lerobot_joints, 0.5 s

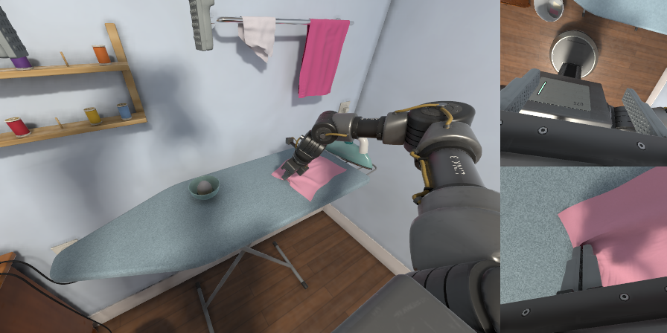R joints 110 62 -123 95 -50 0 -70, 594 -470 899, 41 10 -91, 24 -97 0, 1. L joints 162 -4 -124 68 57 105 -69, 315 -41 1390, 0 0 -100, 0 -100 0, 110. Torso joints 678. Camera 128 -43 1390, 71 -39 -58, -48 -88 0
{"right_j1.pos": 110.2, "right_j2.pos": 61.8, "right_j3.pos": -123.1, "right_j4.pos": 95.0, "right_j5.pos": -50.4, "right_j6.pos": -0.1, "right_j7.pos": -70.4, "right_grip.pos": 1, "left_j1.pos": 162.3, "left_j2.pos": -4.2, "left_j3.pos": -124.1, "left_j4.pos": 68.3, "left_j5.pos": 56.5, "left_j6.pos": 104.8, "left_j7.pos": -69.3, "left_grip.pos": 100, "t1.pos": 678.1}

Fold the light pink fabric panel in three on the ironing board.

{"right_j1.pos": 109.6, "right_j2.pos": 59.7, "right_j3.pos": -121.6, "right_j4.pos": 98.8, "right_j5.pos": -51.4, "right_j6.pos": -2.9, "right_j7.pos": -65.2, "right_grip.pos": 0, "left_j1.pos": 162.4, "left_j2.pos": -4.2, "left_j3.pos": -124.1, "left_j4.pos": 68.3, "left_j5.pos": 56.6, "left_j6.pos": 104.7, "left_j7.pos": -69.2, "left_grip.pos": 100, "t1.pos": 678.3}
